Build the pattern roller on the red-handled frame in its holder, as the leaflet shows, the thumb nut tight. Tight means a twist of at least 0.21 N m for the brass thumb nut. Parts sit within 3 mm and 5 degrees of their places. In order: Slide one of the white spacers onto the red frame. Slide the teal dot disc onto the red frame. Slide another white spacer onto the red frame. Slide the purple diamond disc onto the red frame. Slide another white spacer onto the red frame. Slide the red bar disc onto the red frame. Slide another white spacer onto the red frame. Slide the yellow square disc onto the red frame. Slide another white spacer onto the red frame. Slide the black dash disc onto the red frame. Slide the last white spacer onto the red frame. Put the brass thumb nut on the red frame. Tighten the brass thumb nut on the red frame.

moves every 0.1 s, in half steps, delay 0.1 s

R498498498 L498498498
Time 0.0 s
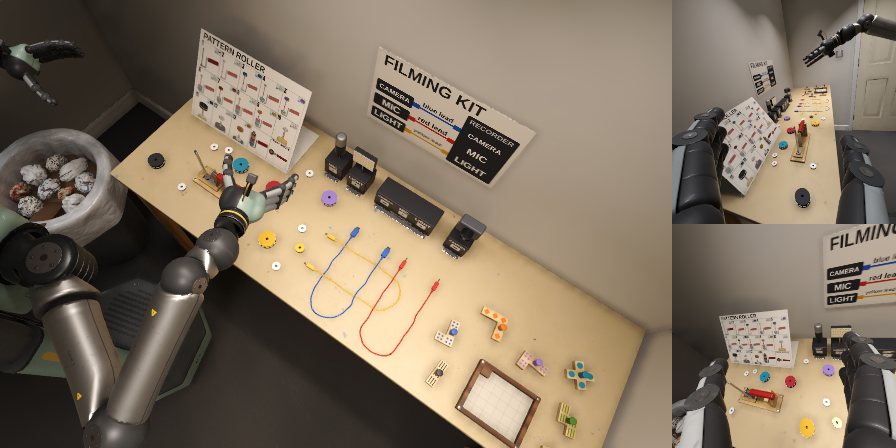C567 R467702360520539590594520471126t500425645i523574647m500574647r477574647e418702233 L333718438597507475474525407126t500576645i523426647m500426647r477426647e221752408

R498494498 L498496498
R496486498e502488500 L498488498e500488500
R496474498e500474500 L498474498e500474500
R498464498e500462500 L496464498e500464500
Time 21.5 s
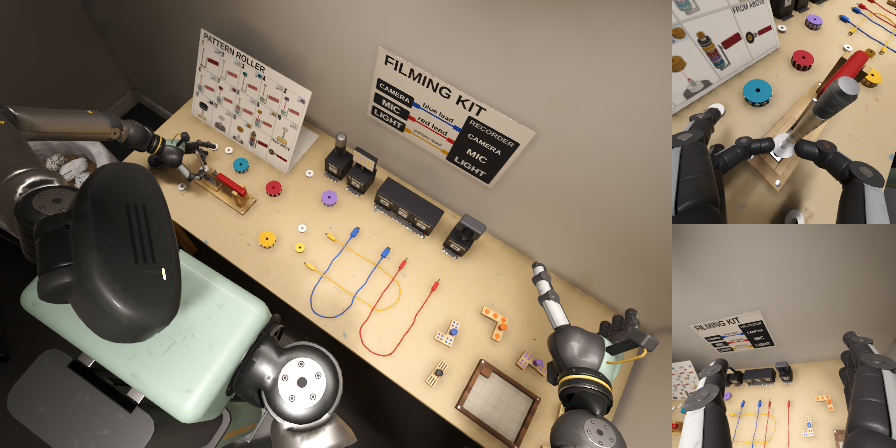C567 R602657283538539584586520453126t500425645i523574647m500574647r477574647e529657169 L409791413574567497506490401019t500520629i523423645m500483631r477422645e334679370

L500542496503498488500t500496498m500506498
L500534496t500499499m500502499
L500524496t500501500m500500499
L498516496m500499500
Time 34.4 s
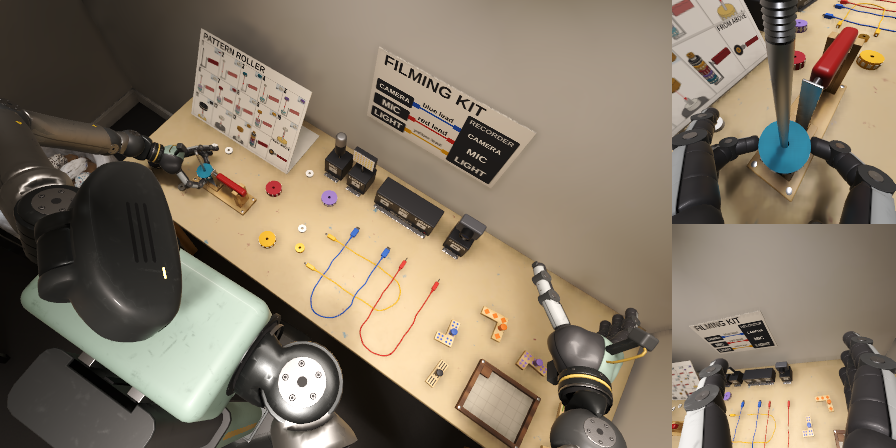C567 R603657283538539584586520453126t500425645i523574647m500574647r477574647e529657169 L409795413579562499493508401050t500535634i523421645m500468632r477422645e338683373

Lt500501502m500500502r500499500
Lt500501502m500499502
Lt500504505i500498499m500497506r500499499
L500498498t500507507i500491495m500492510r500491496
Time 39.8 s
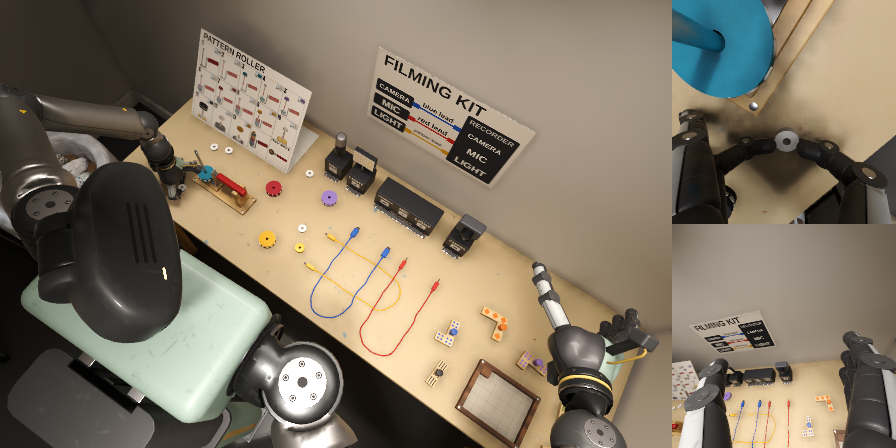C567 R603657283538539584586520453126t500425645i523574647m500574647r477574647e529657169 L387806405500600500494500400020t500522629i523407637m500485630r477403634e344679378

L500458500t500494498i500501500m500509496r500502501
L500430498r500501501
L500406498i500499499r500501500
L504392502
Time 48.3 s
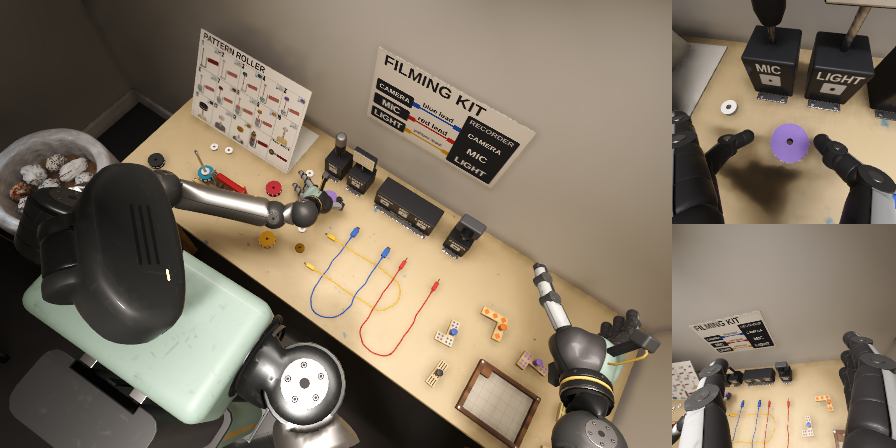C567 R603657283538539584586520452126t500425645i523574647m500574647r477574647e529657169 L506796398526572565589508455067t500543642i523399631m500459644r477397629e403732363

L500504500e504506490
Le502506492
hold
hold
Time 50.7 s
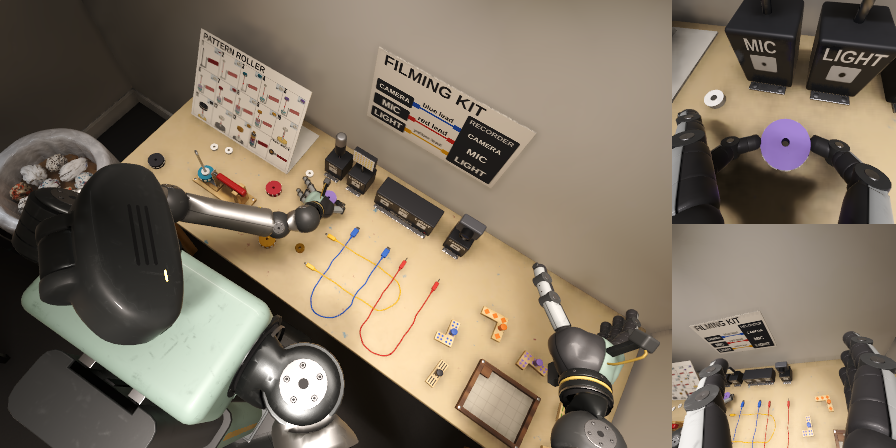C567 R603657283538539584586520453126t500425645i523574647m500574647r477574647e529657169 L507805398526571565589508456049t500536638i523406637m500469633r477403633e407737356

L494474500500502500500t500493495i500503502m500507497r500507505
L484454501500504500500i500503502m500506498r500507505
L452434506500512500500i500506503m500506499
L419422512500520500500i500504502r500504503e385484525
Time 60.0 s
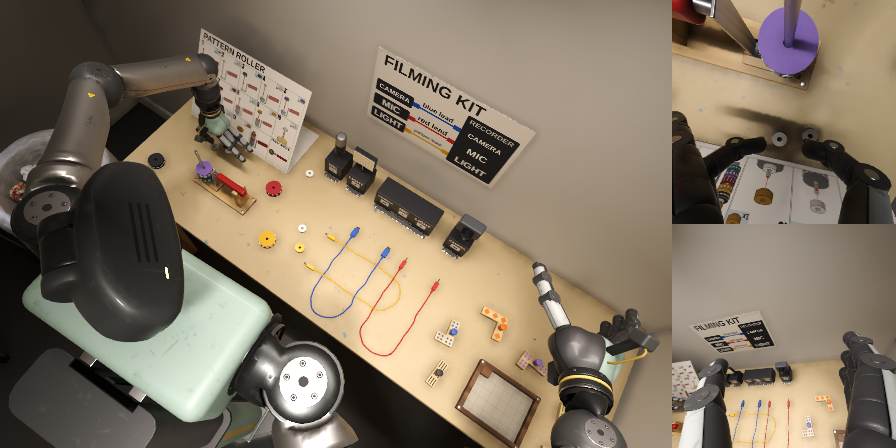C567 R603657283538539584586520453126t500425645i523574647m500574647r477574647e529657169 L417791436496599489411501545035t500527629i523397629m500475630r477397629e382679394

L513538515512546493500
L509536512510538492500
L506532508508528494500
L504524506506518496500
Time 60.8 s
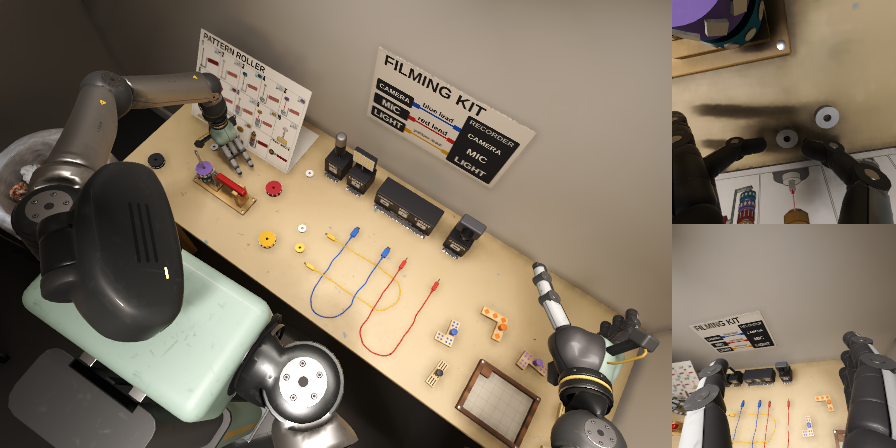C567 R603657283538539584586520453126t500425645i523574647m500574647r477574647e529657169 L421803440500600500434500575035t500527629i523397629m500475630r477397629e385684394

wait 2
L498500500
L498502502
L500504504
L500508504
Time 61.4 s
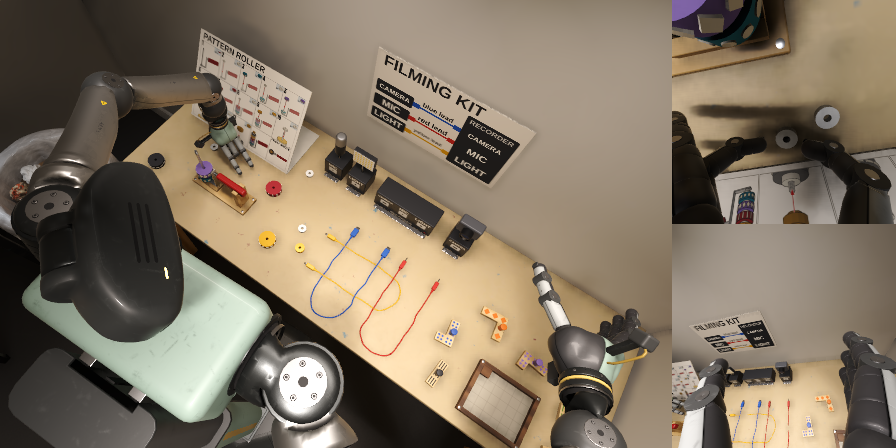C567 R603657283538539584586520453126t500425645i523574647m500574647r477574647e529657169 L421803441500600500434500575035t500527629i523397629m500475630r477397629e386685394

L498510500m500502500
L498510498t500496500m500505500
L498510500t500493500m500508500
L500506500t500490500m500510500
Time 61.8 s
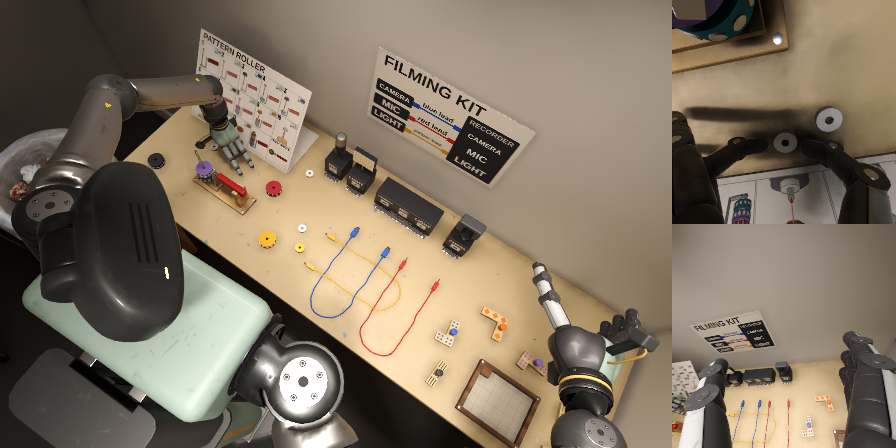C567 R603657283538539584586520453126t500425645i523574647m500574647r477574647e529657169 L421806441500600500434500575030t500525629i523397629m500477630r477397629e387686393

L500502500t500491500m500505500e510498500
L498500500t500496500
Lt500503499m500504498r500501501
L498502498t500502498i500503503m500507497r500505504
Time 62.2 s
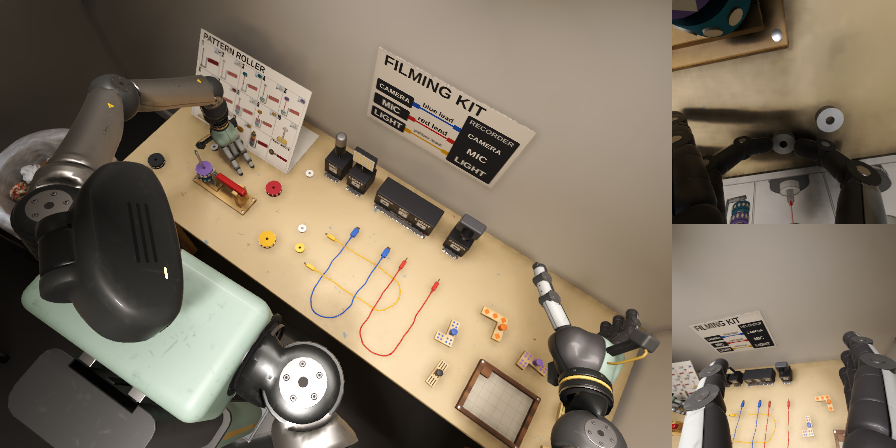C567 R603657283538539584586520453126t500425645i523574647m500574647r477574647e528657169 L421806441500600500434500575021t500519630i523397629m500481631r477397629e389686394

Li500505504r500506505
Lt500497498i500506505m500506498r500506505
L498494500i500505504r500506505
L498488498i500506504r500506505
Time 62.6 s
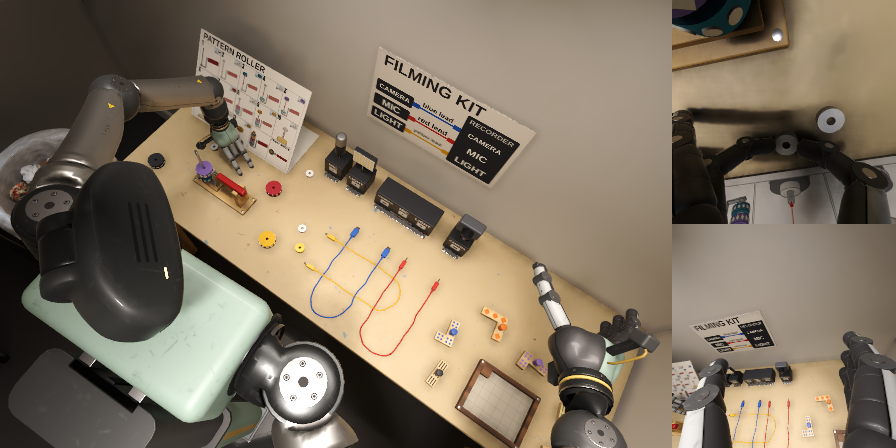C567 R603657283538539584586520453126t500425645i523574647m500574647r477574647e529657169 L421806441500600500434500575020t500522628i523403634m500484630r477403634e389686393

L498472498500498500500t500496499m500505498r500506504
L496452496500494500500i500505504m500506498
L492418492500480500500t500495498i500507504m500507497r500504502
L489394483500464500500t500494498i500507504m500509497r500506504
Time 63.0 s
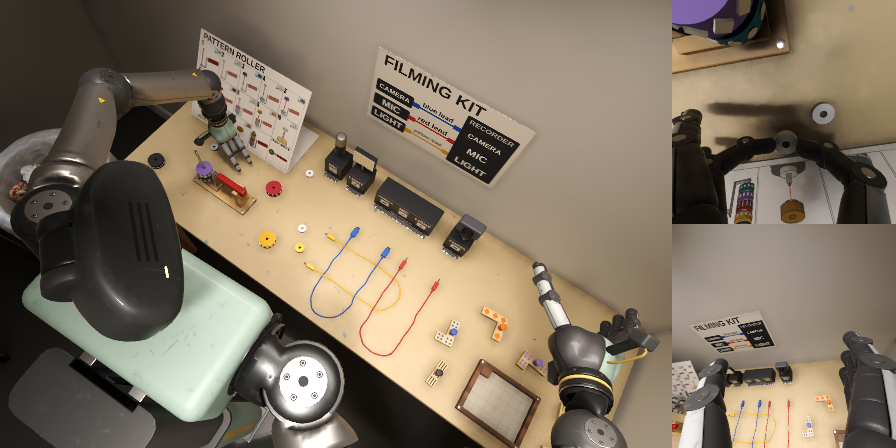C567 R603657283538539584586520453126t500425645i523574647m500574647r477574647e528657169 L421799441500600500431500573020t500522629i523408638m500484631r477410639e385683394

L485392479500452500500i500504502m500509496r500507504
L483408475500444500500i500506503r500507504e446456492
L485430475500442500500t500494497i500507503
L485444475498442500500r500504502
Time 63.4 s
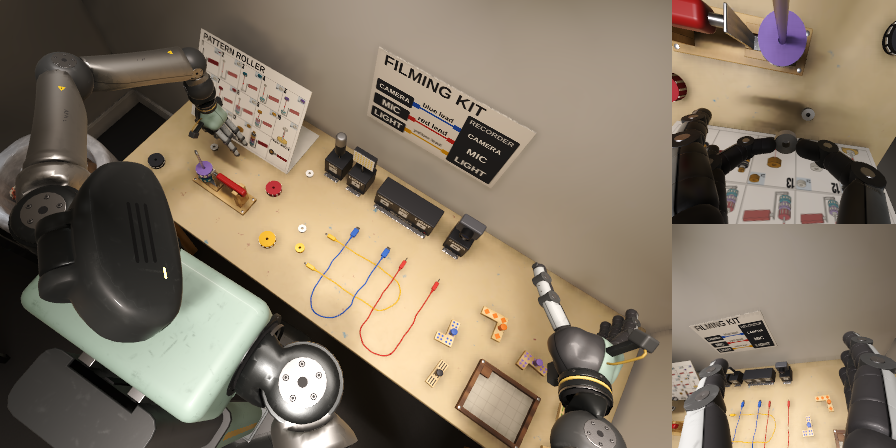C567 R602657283538539584586520453126t500425645i523574647m500574647r477574647e528657169 L418777436500600501410500543019t500521629i523416642m500484631r477417643e371671393

L483450475498442500500i500504502r500504502
L483450477498442500500
L483448475500442500500
L485450475500442500500e472474489
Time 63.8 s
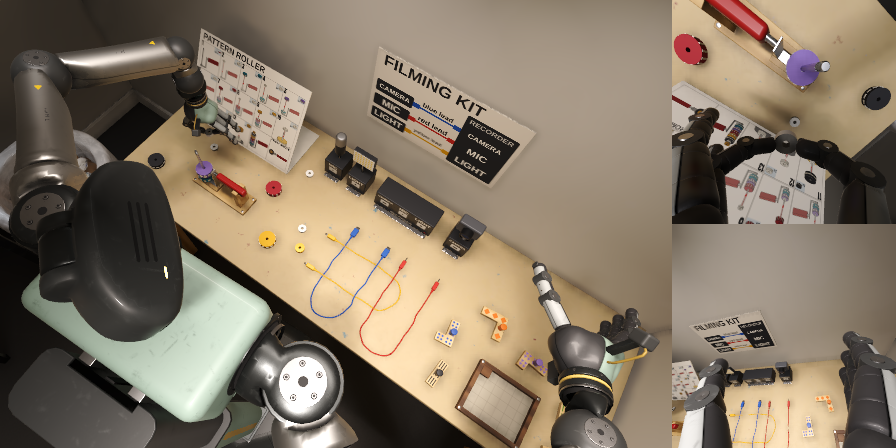C567 R603657283538539584586520453126t500425645i523574647m500574647r477574647e529657169 L415766431500600500400500500019t500521629i523421645m500484631r477421645e362668390

L485452475498442500500e478460491
L485454475498442500500e478464489
L483462475500442500500e477472487
L483472475500442500500e479478487
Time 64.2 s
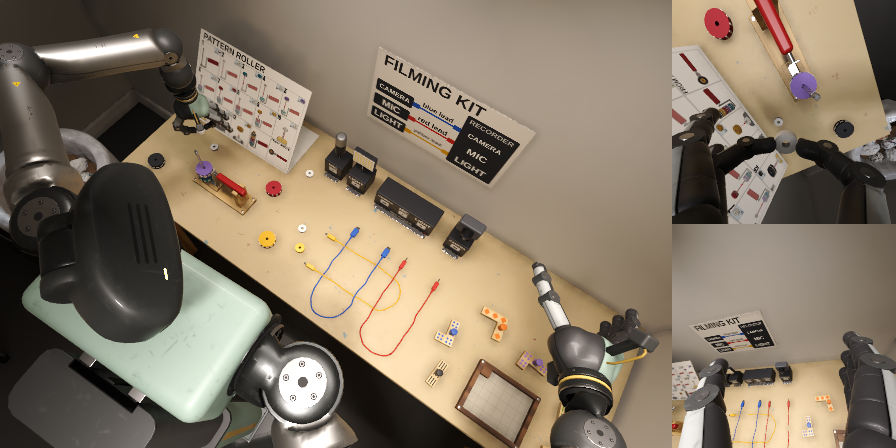C567 R603657283538539584586520453126t500425645i523574647m500574647r477574647e529658169 L412757426500600501409500458019t500521629i523422645m500484631r477421645e356661387

L485482475498442500500e480484489
L483492473498442500500
L485494477500442500500
L485498475500442500500
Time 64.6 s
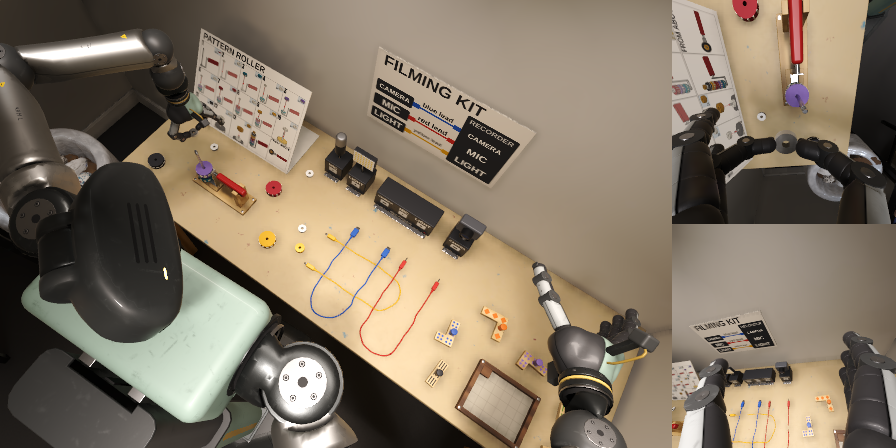C567 R603657283538539584586520453126t500425645i523574647m500574647r477574647e529657169 L409753421500600500436500424019t500521629i523422645m500484631r477421645e351658384

L485502475500444500500
L485506475500444500500
L487512477498450500500
L489518481498460500500
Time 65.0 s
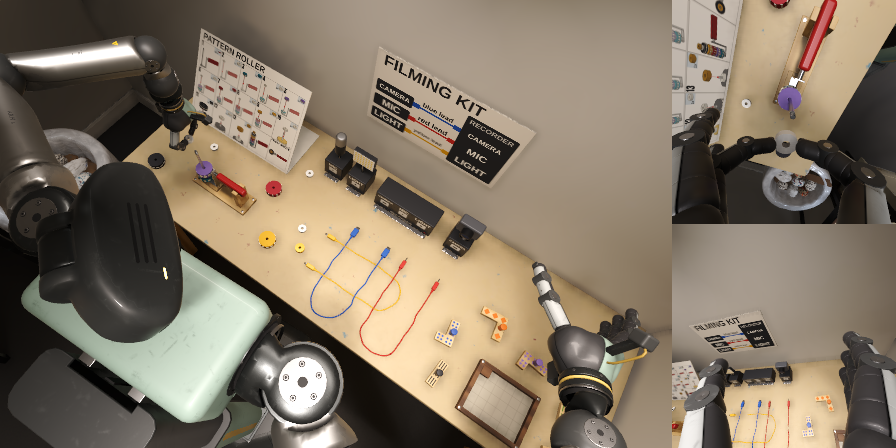C567 R603657283538539584586520453126t500425645i523574647m500574647r477574647e529657169 L406754416500600500473500404019t500521629i523422645m500484631r477421645e347660382

L491522488500472500500
L494524492502480500500
L496518494
L498510496
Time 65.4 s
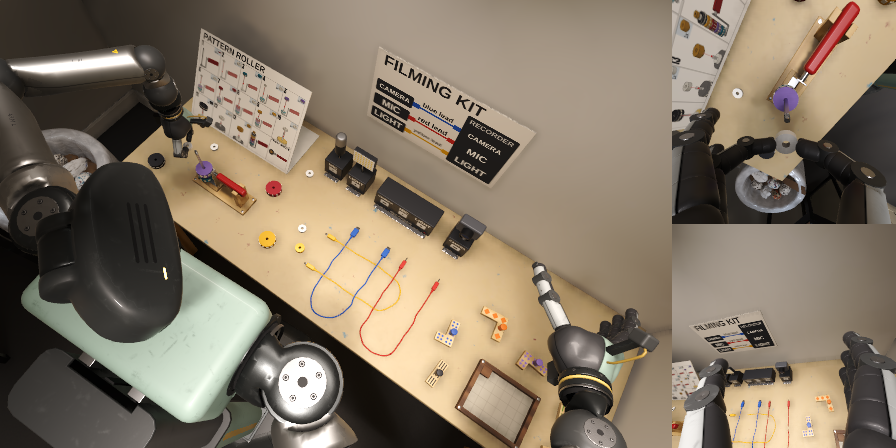C567 R603657283538539584586520453126t500425645i523574647m500574647r477574647e529657169 L404759414499600500493500400019t500521629i523422645m500484631r477421645e345663381

hold
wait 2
L500500500
L504502498
L508504498500498500500
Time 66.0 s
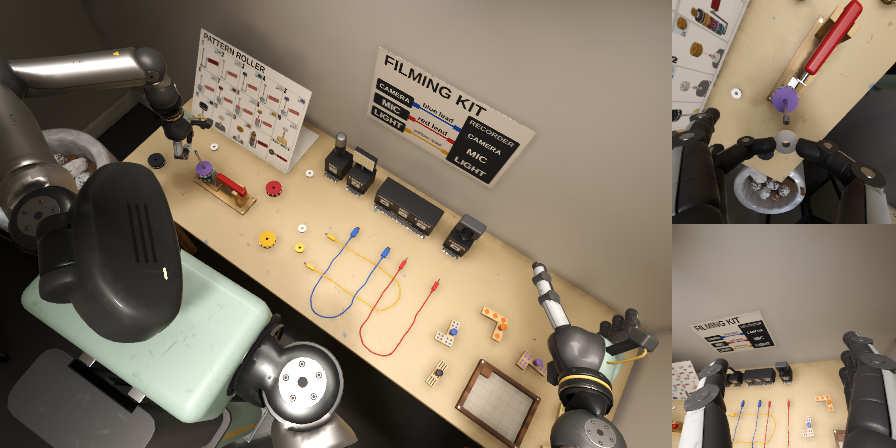C567 R603657283538539584586520453126t500425645i523574647m500574647r477574647e529657169 L405760414500600500493500400019t500521629i523422645m500484631r477421645e345663381

L510504498
L510504498
L508502496
L508502498
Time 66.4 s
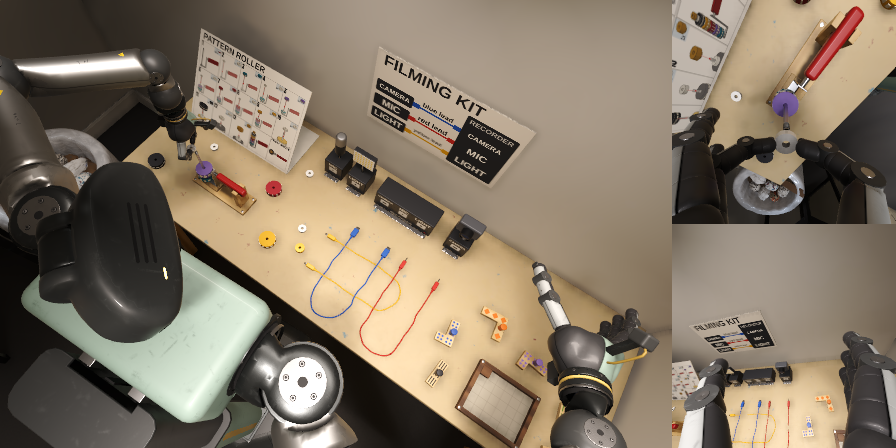C567 R603657283538539584586520453126t500425645i523574647m500574647r477574647e529657169 L407761414499600500494500400019t500521629i523422645m500484631r477421645e347663382

L508504498e510494506
L506506498
L502508498
L498510498t500494498i500501500m500510495r500501500
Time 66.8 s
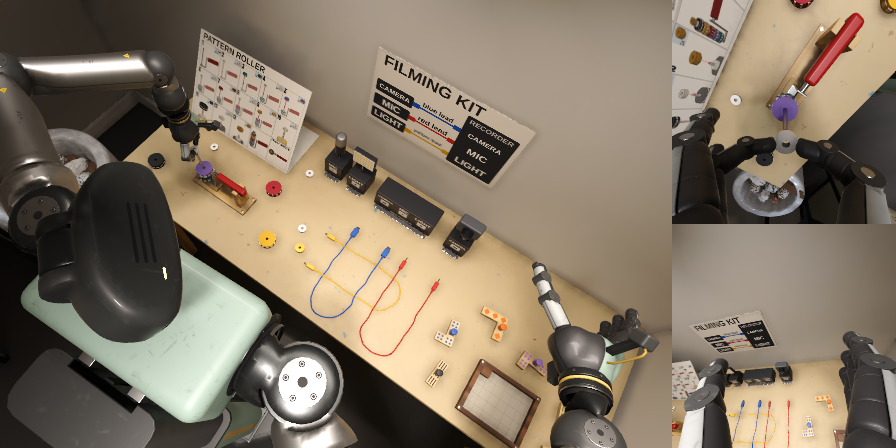C567 R603657283538539584586520453126t500425645i523574647m500574647r477574647e529657169 L409762414500600500494500400019t500521629i523422645m500484631r477421645e349663383

L498510498
L498508498
hold
hold
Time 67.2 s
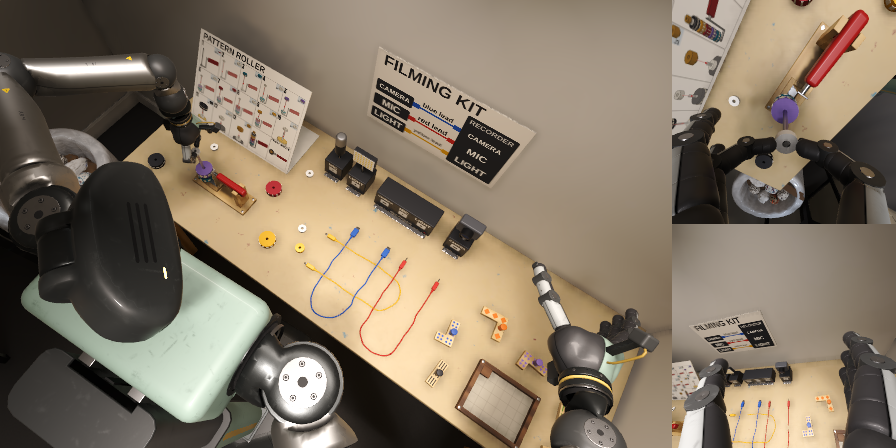C567 R603657283538539584586520453126t500425645i523574647m500574647r477574647e529657169 L409765413499600500494500400019t500522630i523423645m500485631r477422645e349664384

hold
L498504498498500492500
L498510498499500486500
L496518498499500476500
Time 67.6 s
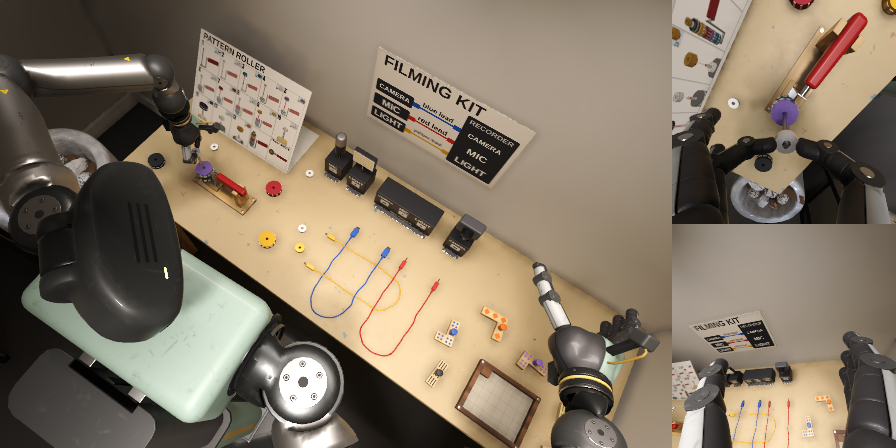C567 R603657283538539584586520453126t500425645i523574647m500574647r477574647e529657169 L409766413503600500494500400019t500522630i523423645m500485631r477422645e348664383

L496524498497500468500
L496526498498500464500
L498528500498500462500
L498528500498500462500
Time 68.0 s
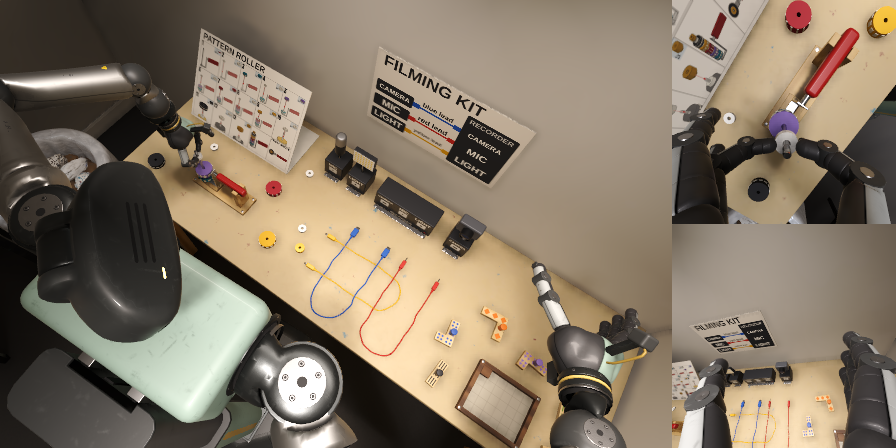C567 R602657283538539584586520453126t500425645i523574647m500574647r477574647e529657169 L409771413526597498493500400019t500521630i523423645m500485631r477422645e339667376

L498528498498500464500
L498528498500500464500
L498528498500500464500
L496530498498500462500
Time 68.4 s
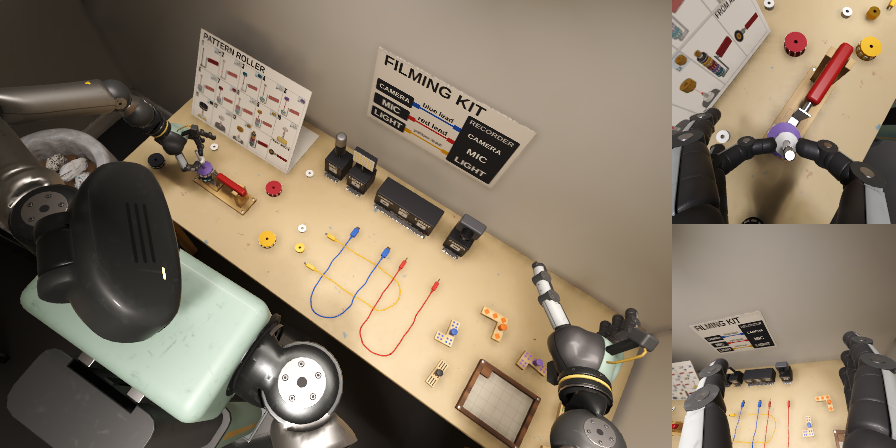C567 R602657283538539584586520453126t500425645i523574647m500574647r477574647e529657169 L409777414550586497493500400019t500521630i523423645m500485631r477422645e333670370

L496528498498498464500
L498528498499498472500
L498530496499500482500t500495497m500507496
L500526498500500492500t500498499m500502499
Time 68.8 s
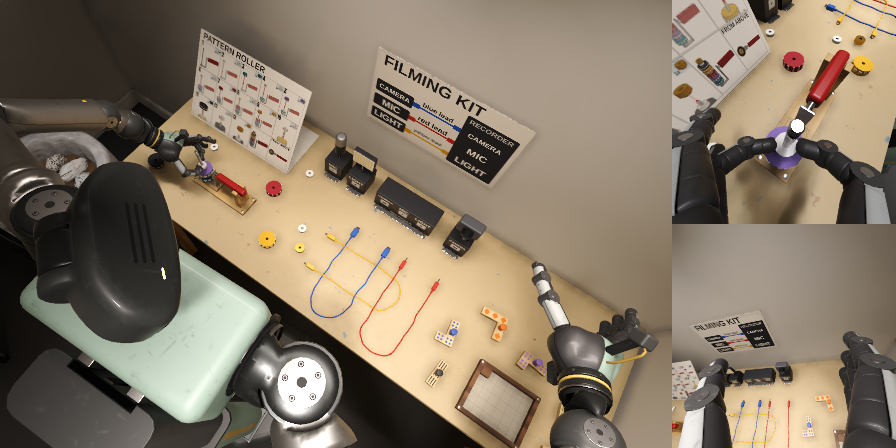C567 R602657283538539584586520453126t500425645i523574647m500574647r477574647e529657169 L409784414569572495493500400019t500521630i523423645m500485631r477422645e332674369

L500522498t500501500m500499500
hold
Lt500502500m500499500
L498504498500500500500m500499500
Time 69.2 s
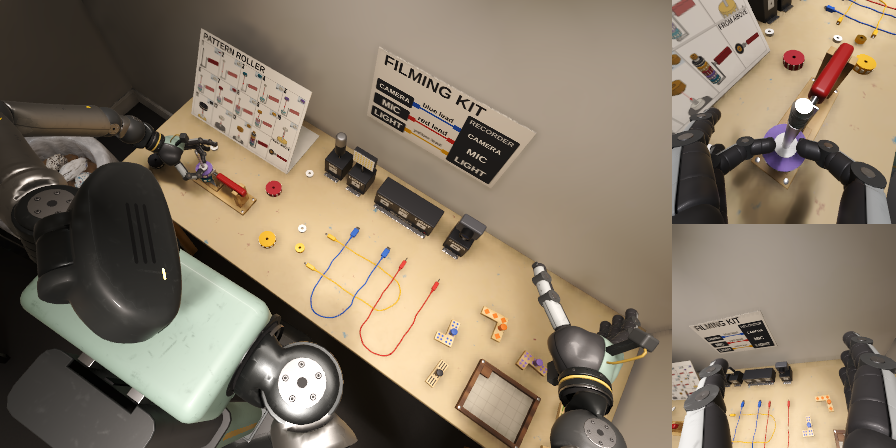C567 R603657283538539584586520453126t500425645i523574647m500574647r477574647e529657169 L409787413570571495493500400020t500522630i523423645m500484631r477422645e334676370

Lt500504500i500497499m500496500r500497499
Lt500507501i500490495m500491500r500490495
L498498498t500509501i500486492m500489500r500484491
L486488499i500486492m500493500r500485491
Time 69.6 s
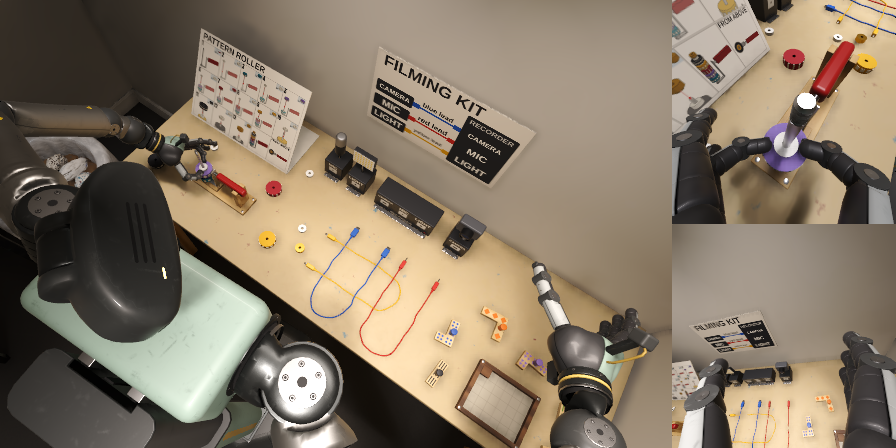C567 R603657283538539584586520453126t500425645i523574647m500574647r477574647e529657169 L409787413570571495493500400030t500526629i523417642m500478631r477416642e335677370

L470476501t500506500i500488493r500487491
L462456502502510504500t500500499i500491494m500501500r500490492
L464438500504526510500t500496499i500492494
L500440498505540514500
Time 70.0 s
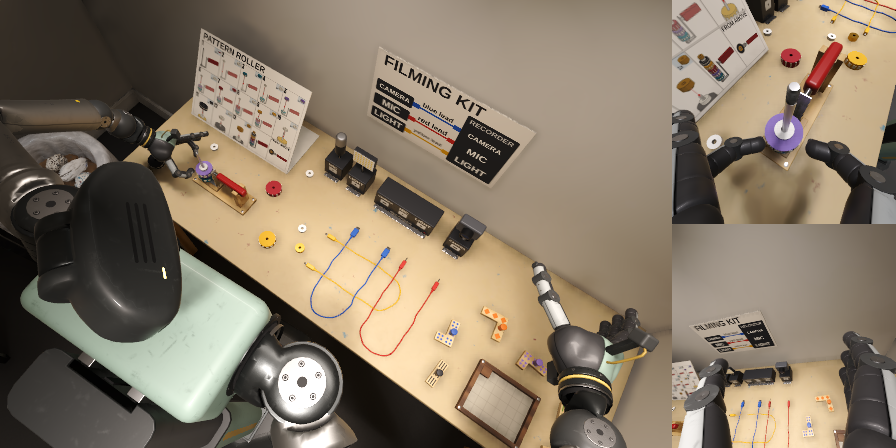C567 R602657283538539584586520453126t500425645i523574647m500574647r477574647e529657169 L403781414568572492488501401040t500531629i523402633m500474631r477401632e331674368

L540456494507550518500t500499500m500499500r500498498e542482548
L566464495509556522500t500504500i500497497m500495500
L570468495511558523500t500508503m500491503
L569476489513558521500t500510508i500498498m500489508
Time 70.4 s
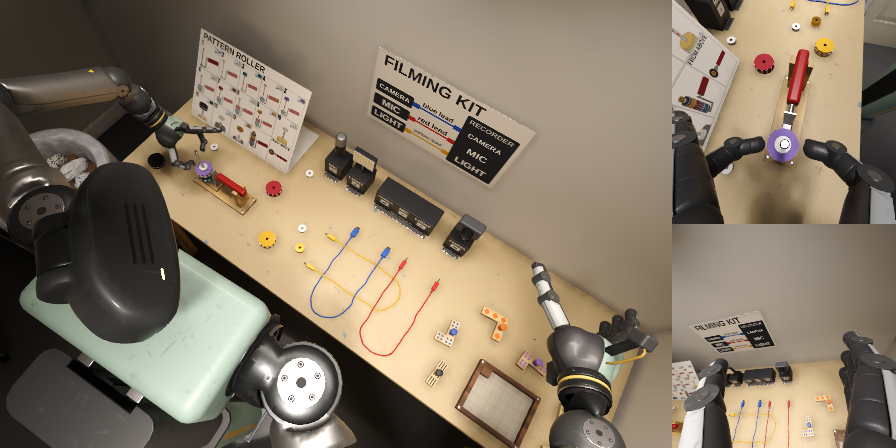C567 R602657283538539584586520452126t500425645i523574647m500574647r477574647e529657169 L411772413552582475453503412041t500530629i523399631m500472631r477398629e338669375

L567482489515556517500t500512512i500496497m500489512
L567490489517556515500m500492509
L565500489519554513500i500498498e590476548
L565506489520554511500t500501502
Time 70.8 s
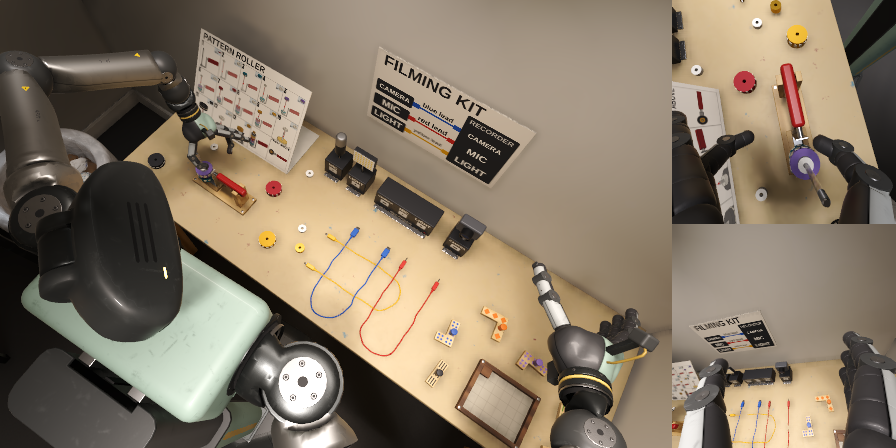C567 R603657283538539584586520452126t500425645i523574647m500574647r477574647e529657169 L425769411529590468421504439067t500543640i523397629m500458643r477398629e355666387

L569506489522556509500
L567508487522554507500
L563510487522554503500t500499499
L563520487522554501500
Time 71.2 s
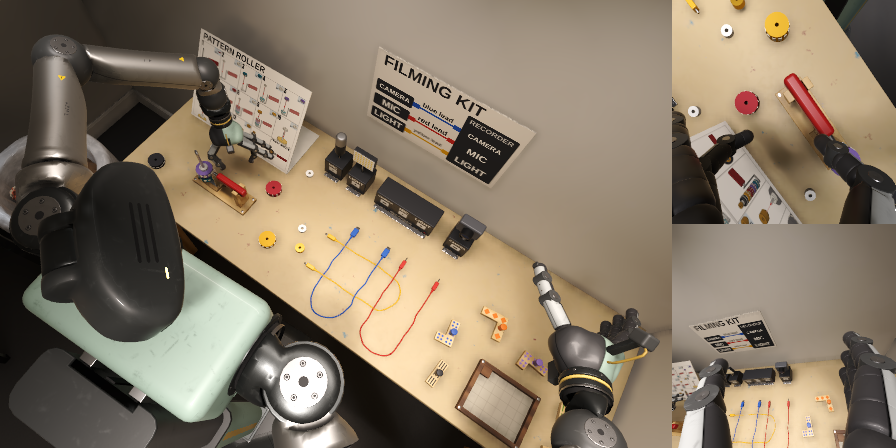C567 R603657283538539584586520452126t500425645i523574647m500574647r477574647e529657169 L440772408511596475403506477068t500543642i523397629m500458643r477398629e374662394

L563532487524554499500
Re502500498 L565552487524554497500e572528507
L563568487520552493500
L552576490516544493500
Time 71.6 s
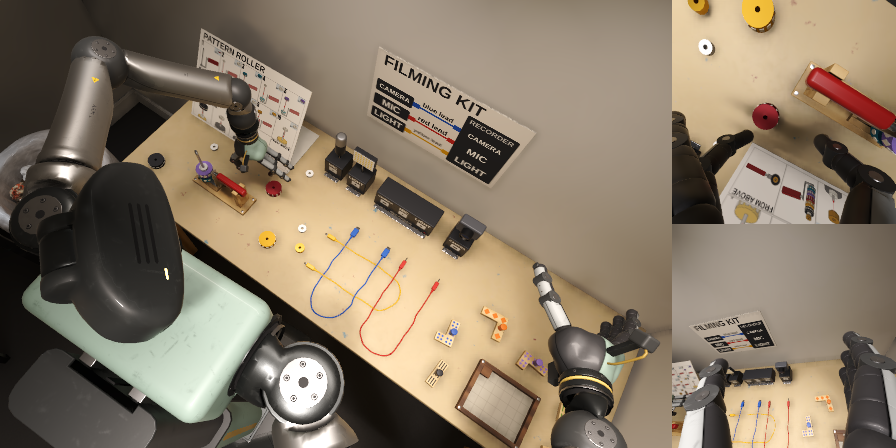C567 R603657283538539584586520452126t500425645i523574647m500574647r477574647e529657169 L454781406504599488402507519068t500543642i523397629m500458643r477398629e391664397

L538572492514534495500
L524560493510524494500
L514542497508516494500
L506526498
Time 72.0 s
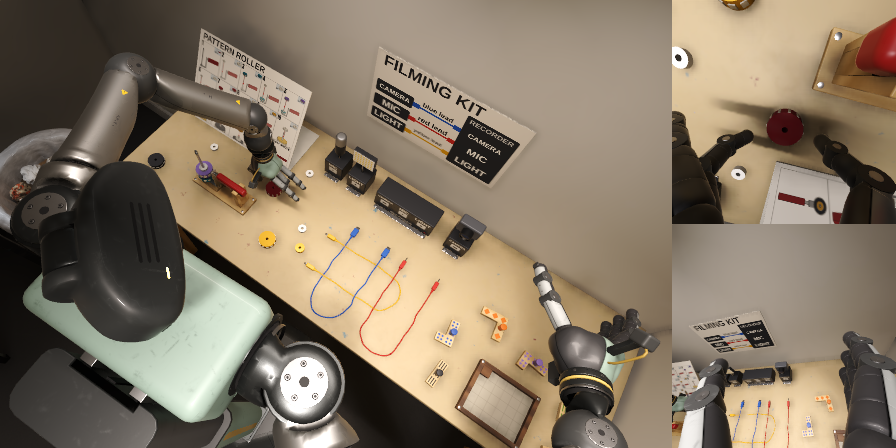C567 R603657283538539584586520453126t500425645i523574647m500574647r477574647e529657169 L462795405506600496410507542068t500543642i523397629m500458643r477398629e402673396

L500512498
hold
L498500500
hold
hold
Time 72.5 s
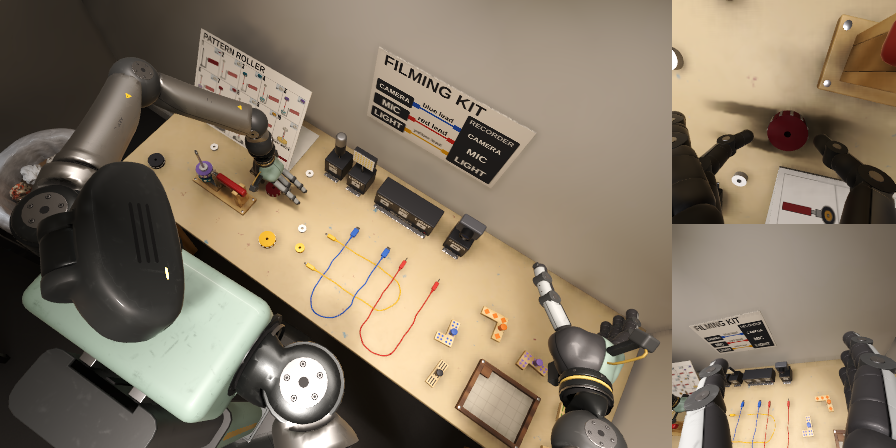C567 R603657283538539584586520453126t500425645i523574647m500574647r477574647e529657169 L463798405507600497411508544068t500543642i523397629m500458643r477398629e403676396

hold
hold
L496500500
hold
hold
L496498500
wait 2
L500504504
L502510506
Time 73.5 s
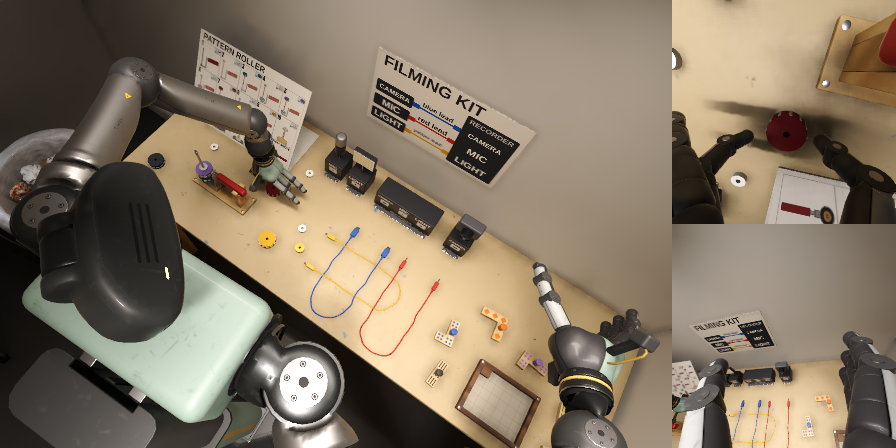C567 R603657283538539584586520453126t500425645i523574647m500574647r477574647e529657169 L462798405507600497411508544068t500543642i523397629m500458643r477398629e403676396

L502518504e506522496
L500522502t500498497m500502498e504528496
L498522502t500495492m500506493e502524494
L498518502t500491489m500509489e508516496
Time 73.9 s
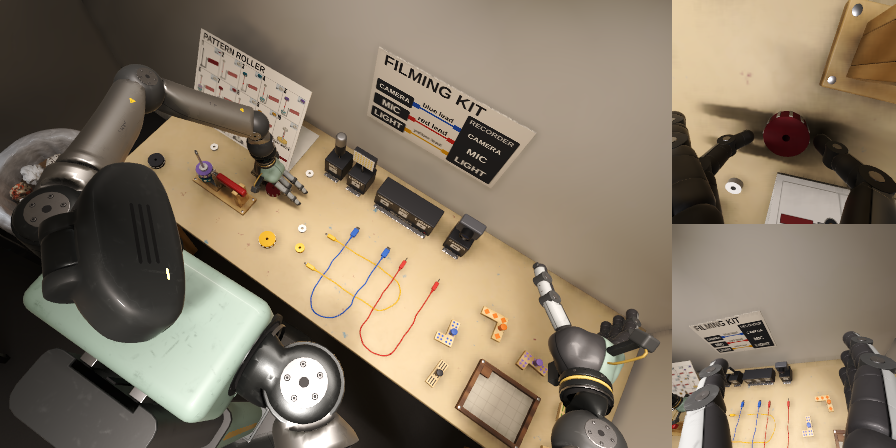C567 R603657283538539584586520453126t500425645i523574647m500574647r477574647e529658169 L463802406507600497411508544065t500542641i523397629m500460642r477398629e404680395

L496514500t500490490m500510490
L498508500t500492493m500509494
L498502500t500496501m500500501
Lt500502507i500503502m500504501r500502502
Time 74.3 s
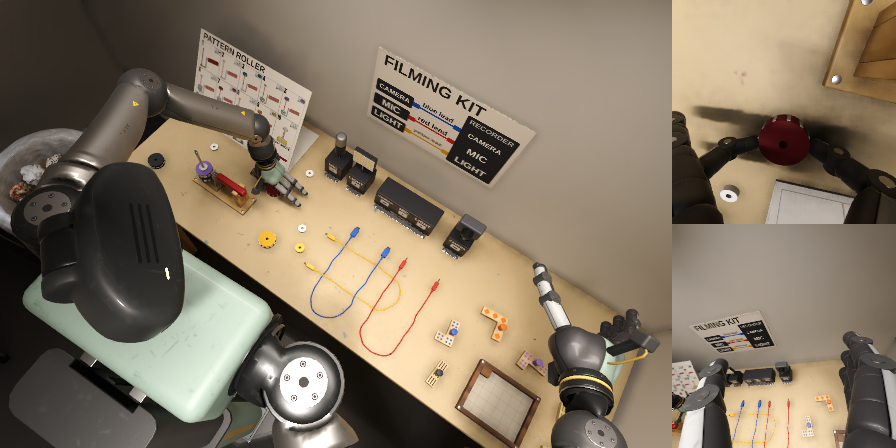C567 R603657283538539584586520453126t500425645i523574647m500574647r477574647e529658169 L463805406507600497411508544049t500534631i523397629m500467632r477398629e405682394

Lt500502508i500506505m500509499r500505504
Lt500500506i500506505m500511498r500506505
Lt500497503i500506505m500511494r500506505
L496500500t500495497i500506505m500509494r500506505
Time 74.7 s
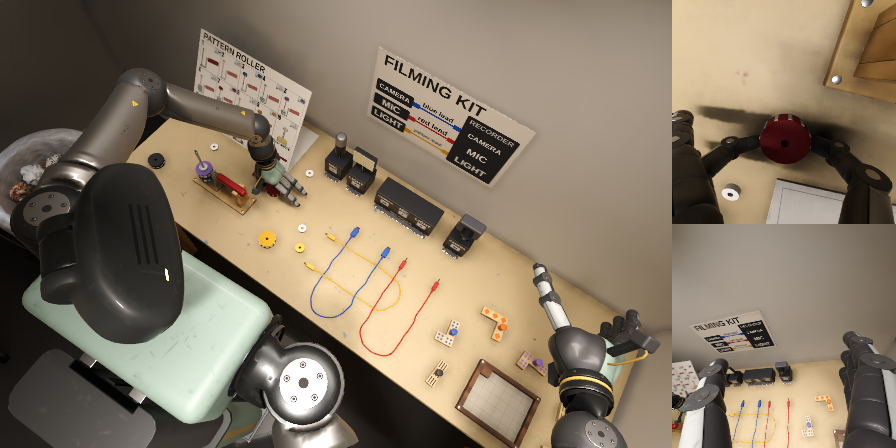C567 R603657283538539584586520453126t500425645i523574647m500574647r477574647e529658169 L463804406507600497411507544049t500536637i523403634m500469634r477402633e405682394

L496494500i500507505m500508495r500507505
L494476502500502500500i500507504m500507497r500507504
L490452502500506498500t500493497i500507504m500506499r500507504
L476422499500518500500i500507504r500507504
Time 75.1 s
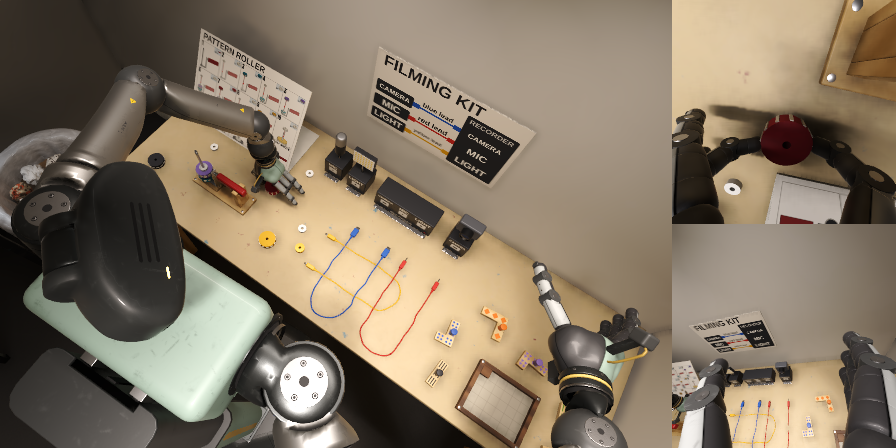C567 R603657283538539584586520453126t500425645i523574647m500574647r477574647e529658169 L463801407507600497411507545049t500536635i523411639m500470630r477411639e404680395

L462396498500530500500i500507504r500507504
L450392502500542500500i500507504r500507504e444418506
L438402503498552500500r500506503
L434424505498556500500e434450495
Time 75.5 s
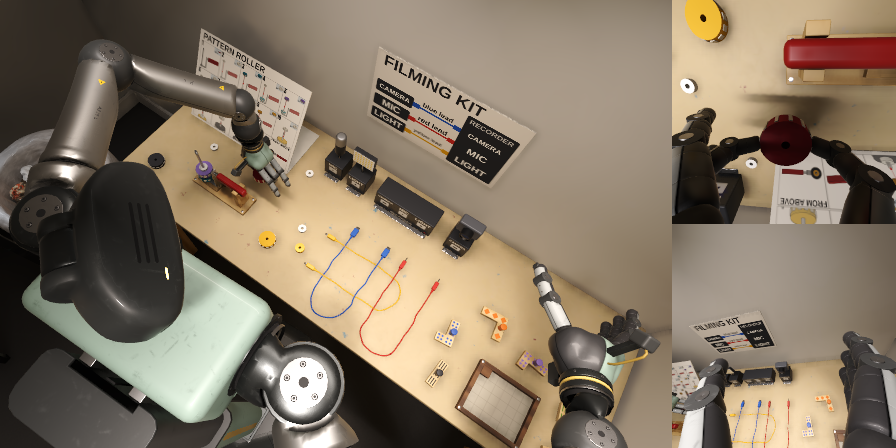C567 R603657283538539584586520453126t500425645i523574647m500574647r477574647e528657169 L454780407506600496425507566049t500536635i523419644m500469631r477418643e393666397

L432442505498558502500e440470491
L432458503500558502500e444482490
L434464503500558500500e444488488
L434466505500558500500
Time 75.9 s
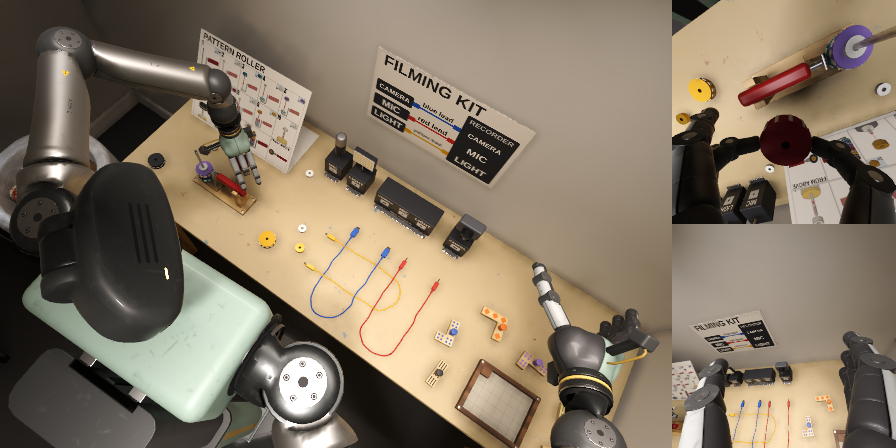C567 R603657283538539584586520453126t500425645i523574647m500574647r477574647e529658169 L440769408503600493460507591049t500536635i523421645m500469631r477421644e379658395

L434466503500558502500e453486486
L434466503500558502500e449494484
L436468503500556500500
L442476501500550500500
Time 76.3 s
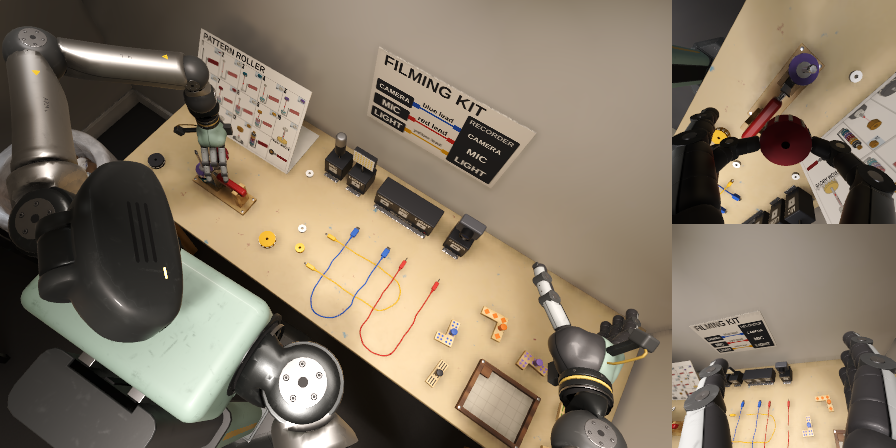C567 R603657283538539584586520453126t500425645i523574647m500574647r477574647e529657169 L426761409500600493503507600049t500536635i523421645m500469631r477421644e367655391

L452486502500540502500
L466498500500528502500
L478504501500520500500
L486508499500510500500
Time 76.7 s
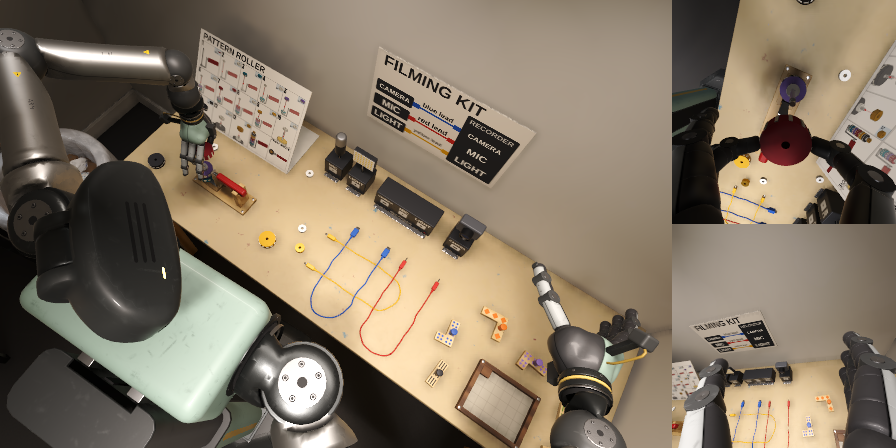C567 R603657283538539584586520453126t500425645i523574647m500574647r477574647e529657169 L417759409498600493529508595049t500536635i523421645m500469631r477421644e359654388

L494506498
L498504498
hold
hold
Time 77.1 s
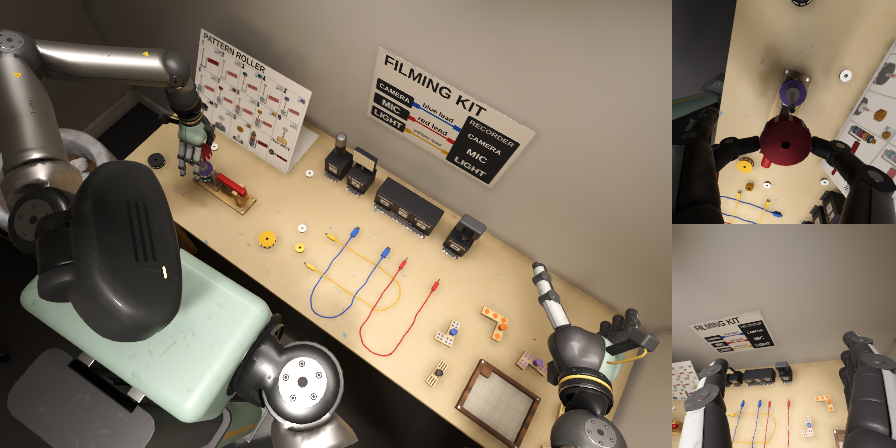C567 R603657283538539584586520453126t500425645i523574647m500574647r477574647e529657169 L416761409497600493532508594049t500536635i523421645m500469631r477421644e359654388

hold
hold
hold
L500498498
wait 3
L496500500
L492500502
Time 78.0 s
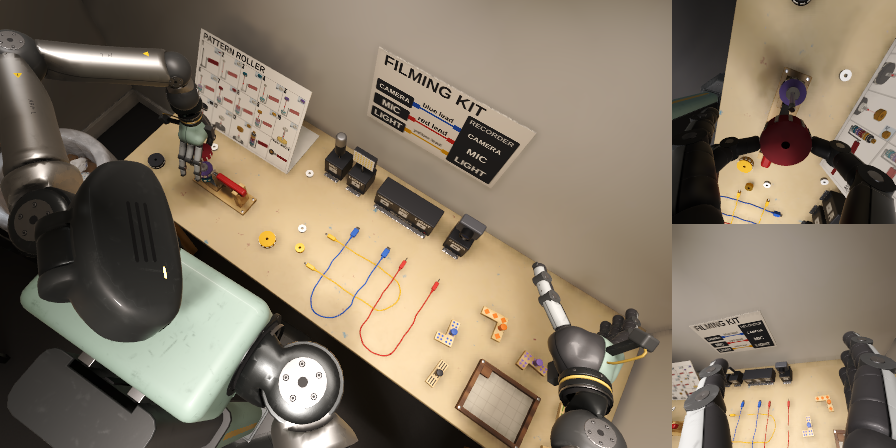C567 R603657283538539584586520453126t500425645i523574647m500574647r477574647e529657169 L416761409497600493532508594049t500536635i523421645m500469631r477421644e359654388

L490500502
L490500504
L490500504
L488500503
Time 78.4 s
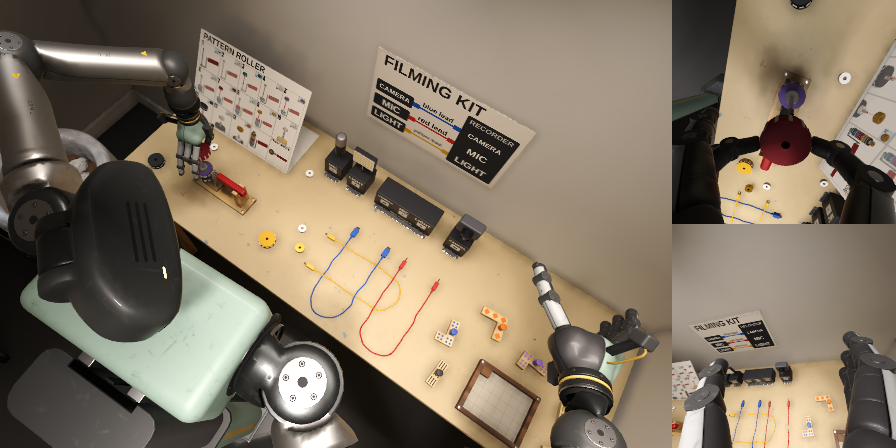C567 R603657283538539584586520453126t500425645i523574647m500574647r477574647e529657169 L414761410497600493532508594049t500536635i523421645m500469631r477421644e358655388

L488502503
L490502504
L490500504
L490500504
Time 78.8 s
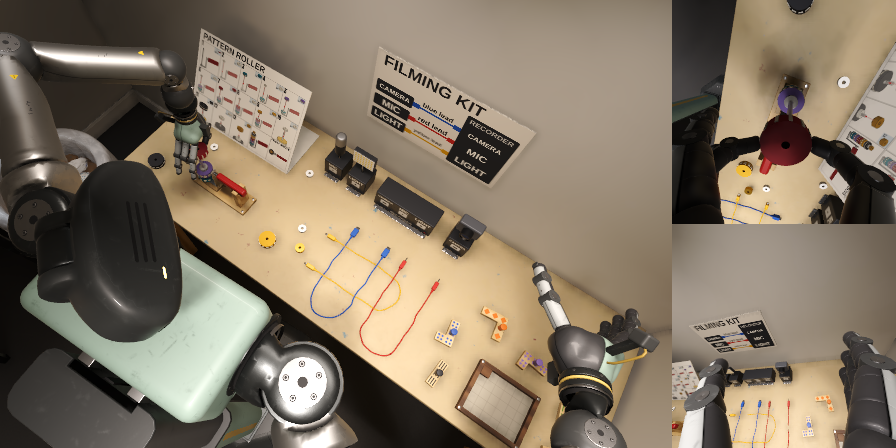C567 R603657283538539584586520453126t500425645i523574647m500574647r477574647e529657169 L412762411497600493532508594049t500536635i523421645m500469631r477421644e357655387

L490500504
L490502504
L492504502
L496508500
